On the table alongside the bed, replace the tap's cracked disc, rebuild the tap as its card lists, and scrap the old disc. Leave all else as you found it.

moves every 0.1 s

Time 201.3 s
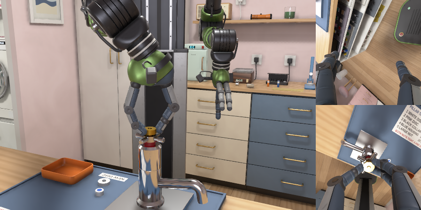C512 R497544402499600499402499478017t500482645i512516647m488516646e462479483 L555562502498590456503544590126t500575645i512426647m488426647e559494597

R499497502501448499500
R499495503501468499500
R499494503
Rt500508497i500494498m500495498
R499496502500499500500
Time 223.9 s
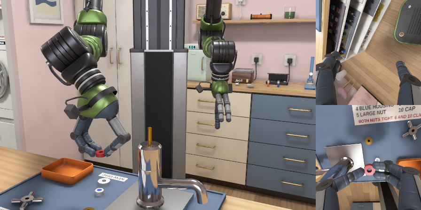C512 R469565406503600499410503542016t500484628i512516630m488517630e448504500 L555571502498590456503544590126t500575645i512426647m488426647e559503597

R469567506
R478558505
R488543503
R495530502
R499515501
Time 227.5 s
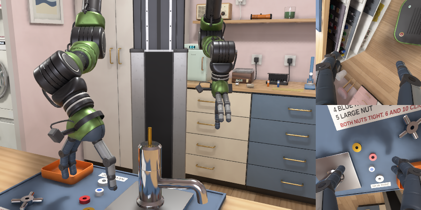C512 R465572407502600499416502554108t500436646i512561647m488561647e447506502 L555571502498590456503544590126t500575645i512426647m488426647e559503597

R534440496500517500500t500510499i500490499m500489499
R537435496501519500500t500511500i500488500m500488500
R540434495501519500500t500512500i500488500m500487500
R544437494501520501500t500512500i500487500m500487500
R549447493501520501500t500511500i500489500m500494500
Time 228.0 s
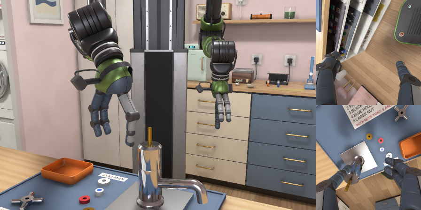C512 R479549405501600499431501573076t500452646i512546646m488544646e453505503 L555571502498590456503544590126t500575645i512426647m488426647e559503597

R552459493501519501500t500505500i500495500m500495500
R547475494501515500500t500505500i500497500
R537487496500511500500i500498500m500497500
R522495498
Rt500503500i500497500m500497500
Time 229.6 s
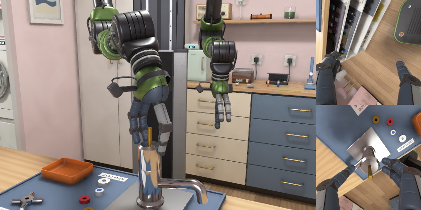C512 R497554401500600500449500586062t500460646i512539646m488539647e462502499 L555571502498590456503544590126t500575645i512426647m488426647e559503597

hold
R500504502
hold
hold
R499499501
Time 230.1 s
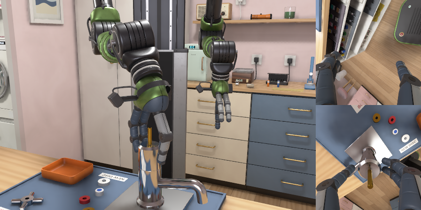C512 R497557402500600500449500586062t500460646i512539646m488539647e462502499 L555571502498590456503544590126t500575645i512426647m488426647e559503597

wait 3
R499499501
hold
hold
Rt500505500i500495500m500495500
hold
Rt500505500i500495500m500495500
Rt500505500i500495500m500495500
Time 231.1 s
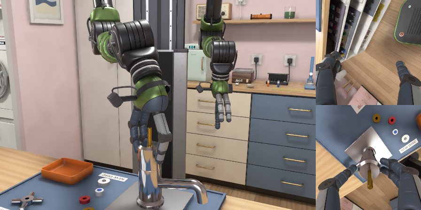C512 R497557402500600500449500586052t500465646i512534647m488534647e462502499 L555571502498590456503544590126t500575645i512426647m488426647e559503597

Rt500505500i500495500m500495500
Rt500505500i500495500m500495500
Rt500505500i500495500m500495500
Rt500505500i500499500m500500499
Rt500507498i500495499m500495499
Rt500521493i500484496m500483496
Rt500533485i500472491m500472491
Rt500536482i500469489m500469489
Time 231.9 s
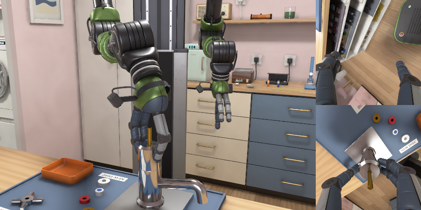C512 R497557401500600500449500586039t500473645i512529646m488530646e462502499 L555571502498590456503544590126t500575645i512426647m488426647e559503597

Rt500536482i500469489m500468489
Ri500469488
R499495501
R499488501
R500482501
R500476501
R499482502
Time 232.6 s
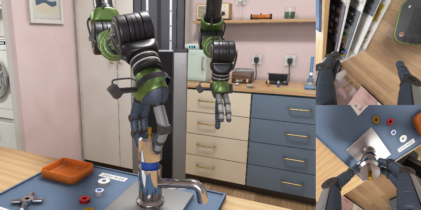C512 R497552401500600500449500586039t500474644i512529646m488530646e462502499 L555571502498590456503544590126t500575645i512426647m488426647e559503597

R499489502
hold
hold
hold
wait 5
R500489502
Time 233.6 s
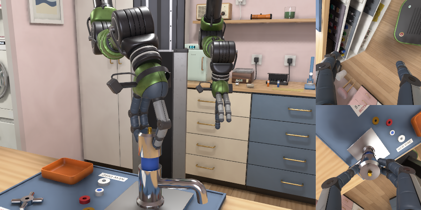C512 R497550401500600500449500586039t500474644i512529646m488530646e462502499 L555571502498590456503544590126t500575645i512426647m488426647e559503597

R500477502
R500466502
R499460502
R499458501
R497458500
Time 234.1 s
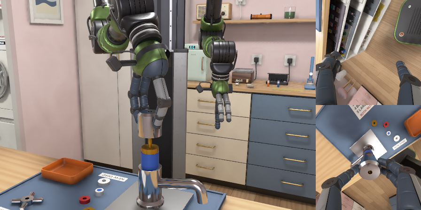C512 R497538402500600500449500586039t500474644i512529646m488530646e463501498 L555571502498590456503544590126t500575645i512426647m488426647e559503597

R489465498500501500500
R476475496500502500500
R460496492500504500500
R446516489500505500500
R441535489500505500500
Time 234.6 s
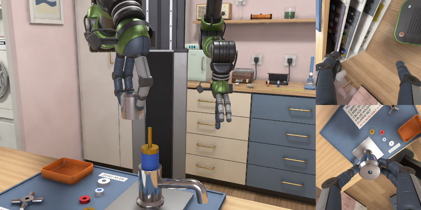C512 R487531399500600500452500588039t500474644i512529646m488530646e459500496 L555571502498590456503544590126t500575645i512426647m488426647e559503597

R441546489500506500500
R444552490500506500500
R446554489500506500500
R447556490500506500500t500535484m500467488
R448556490499506500500
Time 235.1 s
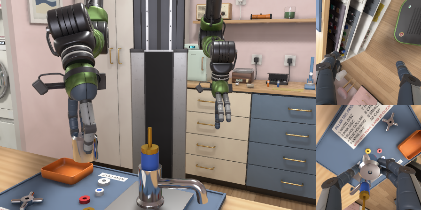C512 R463552394500600501459500591039t500474644i512529646m488530646e450501496 L555571502498590456503544590126t500575645i512426647m488426647e559503597

R449555490499506500500
R451553491499506500500
R462549493
R475545496
R488534498499501501500
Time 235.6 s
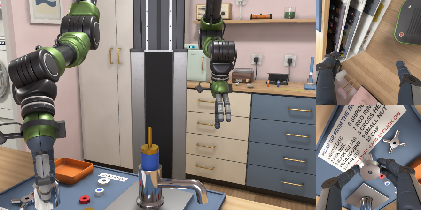C512 R446573391501600500465500594039t500474644i512529646m488530646e443497491 L555571502498590456503544590126t500575645i512426647m488426647e559503597

R496524500
hold
R501504501
hold
hold
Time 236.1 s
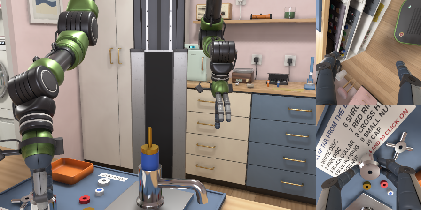C512 R444581390500600500466500594039t500474644i512529646m488530646e443495488 L555571502498590456503544590126t500575645i512426647m488426647e559503597

hold
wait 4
R500499501500501500500t500518494i500483495m500483495
R500499501500502500500t500501500i500499500m500499500
R500499501500503500500t500499500i500501500m500501500
R500499501500504500500t500498500i500503500m500503500
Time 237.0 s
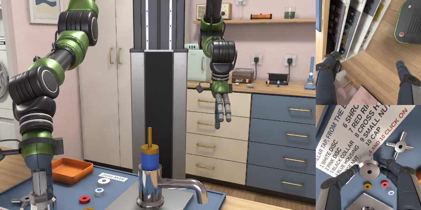C512 R444581390500600500468500595043t500471645i512530647m488532647e443495488 L555571502498590456503544590126t500575645i512426647m488426647e559503597

R500499501500504500500t500497500i500503500m500504500
R501499501500504500500t500492500i500508500m500508500
R500498501500504500500t500490500
R500495502m500504500
R500484502500502500500t500496501
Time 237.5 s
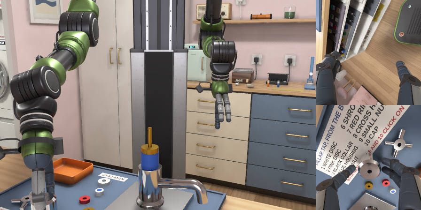C512 R444580390500600500473500596061t500461645i512538647m488539647e443495488 L555571502498590456503544590126t500575645i512426647m488426647e559503597

R501472502
R508459502500500500500
R517452505500498500500
R535449508500495500500
R550449512500492500500
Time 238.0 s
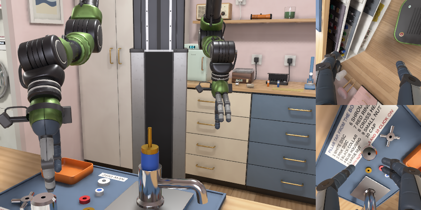C512 R451563391500600500471500596061t500460646i512538647m488539647e445500494 L555571502498590456503544590126t500575645i512426647m488426647e559503597

R561450514500490500500
R564451515500490500500
R566452516500490500500
R567455516501490500500
R567463516501490500500
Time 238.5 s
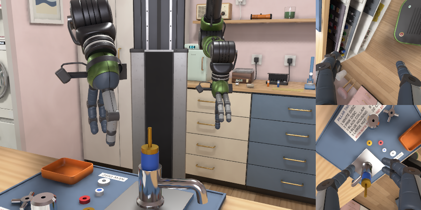C512 R478544397500600499457500590061t500460646i512538647m488539647e455502498 L555571502498590456503544590126t500575645i512426647m488426647e559503597

R565472515501490499500
R555484513500492499500
R542492510500494499500
R525497507
hold
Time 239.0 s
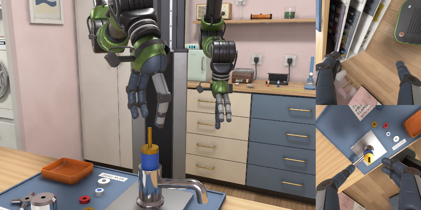C512 R497538401500600500449500586061t500460646i512538647m488539647e463501497 L555571502498590456503544590126t500575645i512426647m488426647e559503597

hold
hold
hold
hold
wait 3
R500505499508502505500t500505500i500495500m500495500
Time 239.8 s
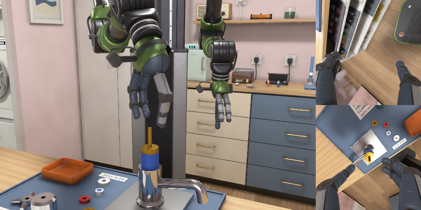C512 R497538401500600500449500586061t500460646i512538647m488539647e463501497 L555571502498590456503544590126t500575645i512426647m488426647e559503597

R500511498515504509500
R501525498516505509500t500505500i500495500m500495500
R501537499512504507500t500505500i500495500m500495500
R500542501t500505500i500495500m500495500
R499536502t500504499i500498500m500498500
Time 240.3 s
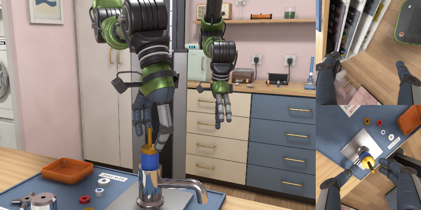C512 R498551401491598518454480587046t500468646i512531647m488531647e467493489 L555571502498590456503544590126t500575645i512426647m488426647e559503597

R498523502t500513497i500490498m500490498
R499511502t500505499i500497499m500497499
Rt500510497i500491498m500491498
Rt500494501i500503501m500503501
hold
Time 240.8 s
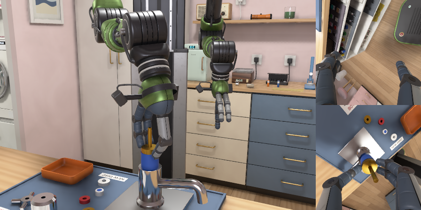C512 R498555401491598518454480587035t500475644i512526646m488526646e467493489 L555571502498590456503544590126t500575645i512426647m488426647e559503597

Rt500492502i500505501
R499499501500499500500t500503501i500501500m500496500
R499499501500498500500t500504500
R499499501500497500500t500505500i500500501
R499499501500497500500t500505500m500501500
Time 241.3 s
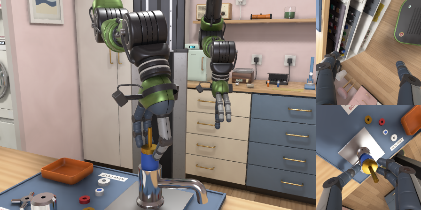C512 R498555401490598518452480586035t500475645i512529647m488525646e467492488 L555571502498590456503544590126t500575645i512426647m488426647e559503597

R500499501500497500500m500501500
R500499501500496500500t500504500
R499500501500496500500t500502500i500496499m500497500
R499499501500496500500t500506498i500492498m500493499
R499499502500485500500t500511496i500489497m500489497
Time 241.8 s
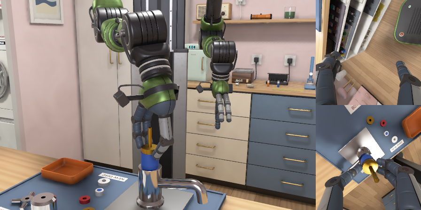C512 R498555401489598517448480583030t500478645i512526646m488525647e467492488 L555571502498590456503544590126t500575645i512426647m488426647e559503597

R500499503500463500500
R500499503500443500500t500511496m500489497
R500499503500431500500t500511496i500492498
R500499503500428499500
R499499503500426499500
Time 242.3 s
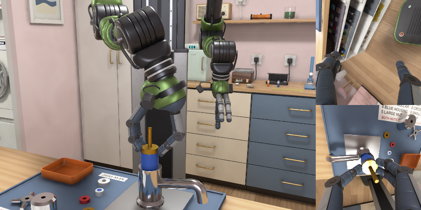C512 R498555402480598504404479519028t500479644i512524646m488524646e467490486 L555571502498590456503544590126t500575645i512426647m488426647e559503597

R499499503500426499500
R498499503500426499500
R498499502500426500500
R497499502500426500500
R497499501500426500500
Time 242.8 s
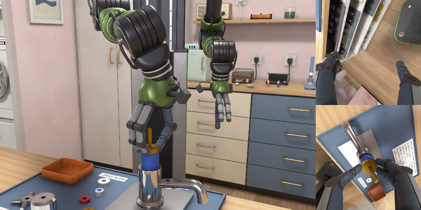C512 R497555403487598484436479426028t500478644i512524646m488523646e468484481 L555571503498590456503544590126t500575645i512426647m488426647e559503597

R497499501501426500500
R497498500501426501500
R497499500500426501500
R497499499500426501500
R497499499500426500500
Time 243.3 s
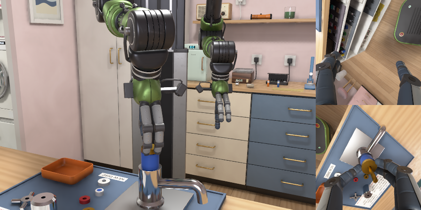C512 R497555403507598481533480408028t500478645i512523646m488522646e471478477 L555571502498590456503544590126t500575645i512426647m488426647e559503597

R498499498500426501500
R498499498499426501500
R499499498499426501500
R500499498499426501500
R500499497499426501500
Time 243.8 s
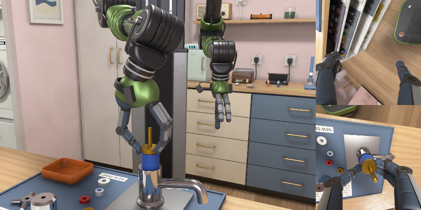C512 R496555402520598497596479482028t500478645i512523646m488522646e472482480 L555571502498590456503544590126t500575645i512426647m488426647e559503597

R501499497499426500500
R501499498499426500500
R502499498499426500500
R502499499498426500500
R503499499498426500500
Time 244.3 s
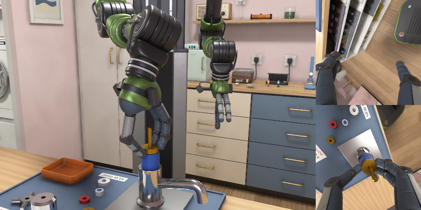C512 R497555401513598516563479575028t500478644i512524646m488522646e471489486 L555571502498590456503544590126t500575645i512426647m488426647e559503597

R503499500499426500500
R503499500499426500500
R502499500499439499500
R501499500499461499500
hold
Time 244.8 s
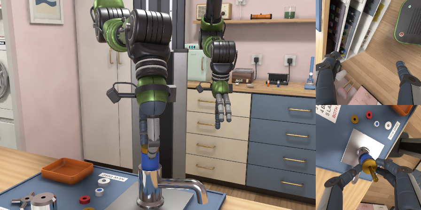C512 R497555401497598520488480597028t500479644i512524646m488523646e468492489 L555571502498590456503544590126t500575645i512426647m488426647e559503597

hold
hold
hold
R499499501500501499500t500509498i500495499m500493498
R499499501500506500500t500503499i500498499m500497499
R498499501500526500500t500499500i500501500m500501500
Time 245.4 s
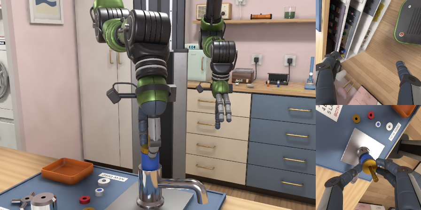C512 R497555401497598520485480597029t500479645i512525646m488524646e468493489 L555571502498590456503544590126t500575645i512426647m488426647e559503597

R497499502500548500500t500498500i500502500m500502500
R497499502500565500500t500497500i500503500m500502500
R497499502500571500500
R497499502500573500500i500501500
R497499502499574501500i500499500
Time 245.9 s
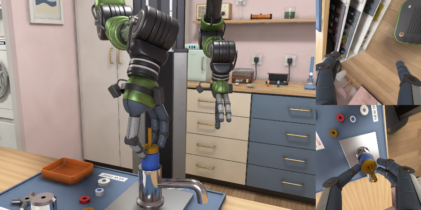C512 R497555401512598518553479582035t500475645i512527646m488526646e470490487 L555571502498590456503544590126t500575645i512426647m488426647e559503597

R498499503500574501500
R498499503500574501500
R499499503500574500500
R499499503500574501500
R500499504500574500500
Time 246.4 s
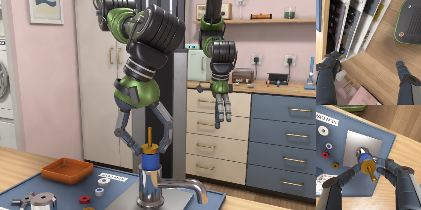C512 R497555402521598498598479494035t500474645i512526646m488526646e472483481 L555571502498590456503544590126t500575645i512426647m488426647e559503597

R500499504501574500500
R501499504501574500500
R501498503501574500500t500502499
R502499502501574500500
R502499502500574500500
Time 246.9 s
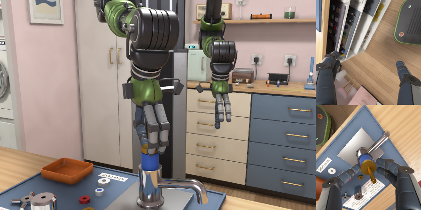C512 R497555402509598482542479412035t500474644i512526646m488526646e472478477 L555571502498590456503544590126t500575645i512426647m488426647e559503597

R502499501500574500500
R501499501500574500500t500502500
R501499500501574499500
R501499500500575499500t500502500
R501499499500575499500t500502500
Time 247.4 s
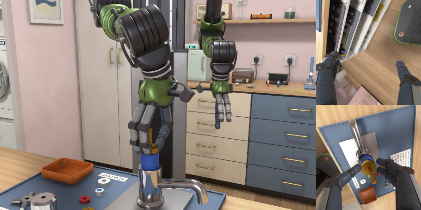C512 R498555402486598485435479426035t500475644i512526646m488526646e468482479 L555571502498590456503544590126t500575645i512426647m488426647e559503597

R501499500500574499500
R500499499500574499500
R499499499500574499500
R499500499500574499500
R499499499500574500500
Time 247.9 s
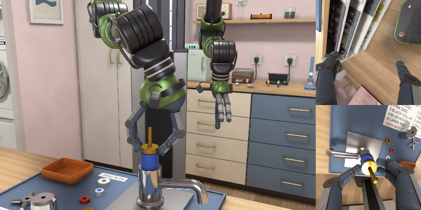C512 R498555401480598505404480521033t500476644i512526646m488526646e466490485 L555571502498590456503544590126t500575645i512426647m488426647e559503597

R499499499500574500500t500500499
R498499499499570500500t500499500
R499500500499550499500
hold
R500499501499510500500
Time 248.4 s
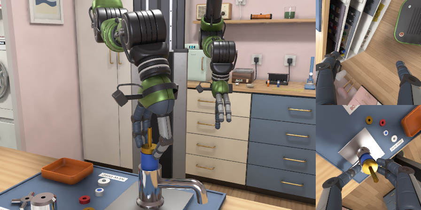C512 R497555401491598518453480586034t500475644i512526646m488527646e467492488 L555571502498590456503544590126t500575645i512426647m488426647e559503597

hold
Rt500498500
Rt500498501i500501500
hold
R499499501500499500500t500503501i500496500m500496500
R499500502500498500500
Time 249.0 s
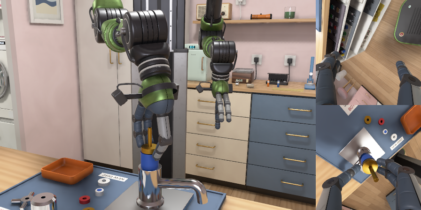C512 R498555401491598517455480587036t500473645i512527646m488527646e467493489 L555571502498590456503544590126t500575645i512426647m488426647e559503597

R499500501500497500500t500505500m500496500
R500499501500496500500t500505500i500501500m500501500
R500499501500496500500t500501500i500500501m500499500
R500499501500496500500t500504498i500495499m500495499
R500500502500484500500t500509496i500490497m500490497
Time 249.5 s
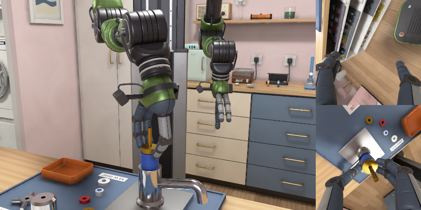C512 R498555401490598517450480585030t500478645i512525647m488525647e467493489 L555571502498590456503544590126t500575645i512426647m488426647e559503597

R500499503500463500500t500513495i500487496m500488497
R501499503500443500500
R501499503500432500500
R500499503500428499500i500490497
R500499503500426499500
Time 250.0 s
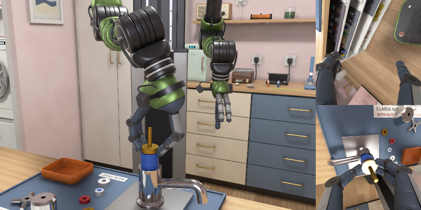C512 R498555402480598506407479530027t500479644i512523646m488523646e466491486 L555571502498590456503544590126t500575645i512426647m488426647e559503597

R499499503501426499500
R499499503500426500500
R498499503500426500500
R497499502500426500500
R497499502501426500500
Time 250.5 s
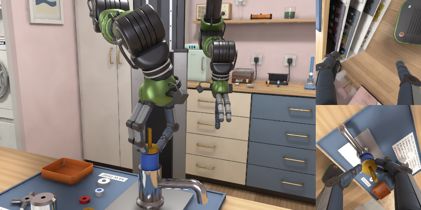C512 R498555403486598485428479434027t500479644i512523646m488523646e468484481 L555571503498590456503544590126t500575645i512426647m488426647e559503597

R497499501501426501500
R497498501500426501500
R497499500500426501500
R497499500500426501500
R497499499500426501500
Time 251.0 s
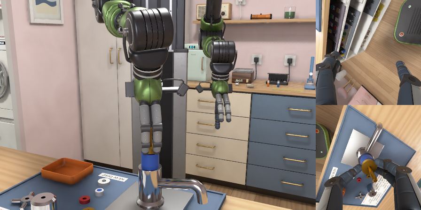C512 R497555403505598480522480405027t500478645i512522646m488522646e471478477 L555571502498590456503544590126t500575645i512426647m488426647e559503597

R497499499500426501500
R498499498499426501500
R499499498499426501500
R499499497499426501500
R500499497499426501500
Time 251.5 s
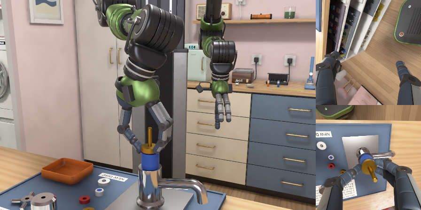C512 R496555402520598495594479472027t500478645i512522646m488522646e472482480 L555571502498590456503544590126t500575645i512426647m488426647e559503597

R500499497498426501500
R501499498498426500500
R502499498498426500500
R502499498499426500500
R503499499499426500500
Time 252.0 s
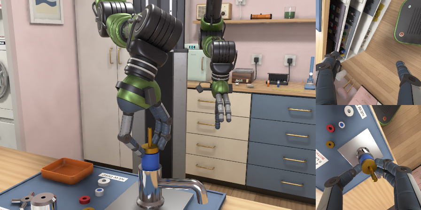C512 R496555401515598515571479567027t500478645i512522646m488522646e471489486 L555571502498590456503544590126t500575645i512426647m488426647e559503597

R503499499499426500500
R503499500498426499500
R503499500498438499500
R502499500498461499500
hold
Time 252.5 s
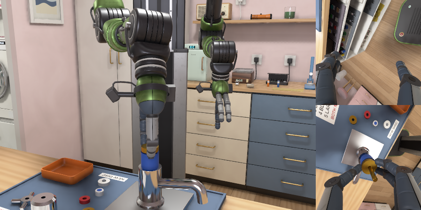C512 R497555401497598520488480597027t500478644i512523646m488522646e468493489 L555571502498590456503544590126t500575645i512426647m488426647e559503597

hold
hold
hold
R500499501500501500500t500509498i500492498m500493498
R499499501500506500500t500503499i500497499m500497499
